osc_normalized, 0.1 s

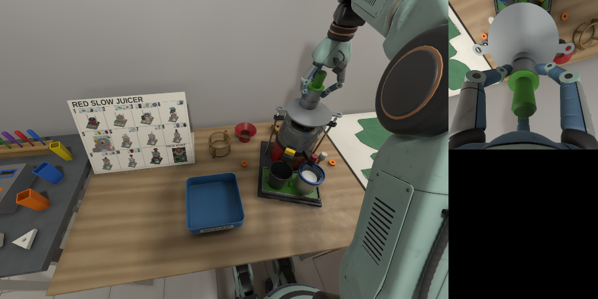R 509 -154 331, 1 0 -100, 75 66 1, 43, tips 0 -28 146, 26 16 146, -26 15 146. Base. Head -8 51. Camera 56 199 644, 62 -9 -78, -14 -99 0

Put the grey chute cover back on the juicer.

[0.001, -0.002, -0.021, 0.000, 0.000, -0.005, 0.60, 0.000, 0.000, 0.000, 0.000, 0.000, 0.000, 0.000, 0.000, 0.000, 0.000, 0.000, 0.000, 0.000, 0.000]
